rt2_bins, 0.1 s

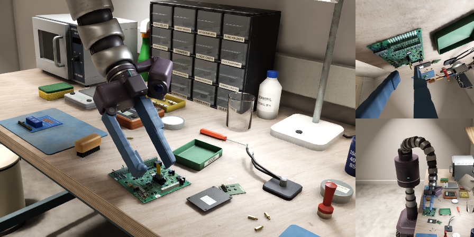R 634 314 56, 74 -8 -66, 21 97 12, 47. Camera 1060 -147 394, -61 70 -37, 74 67 5

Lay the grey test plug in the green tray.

0 128 128 128 123 125 130 152
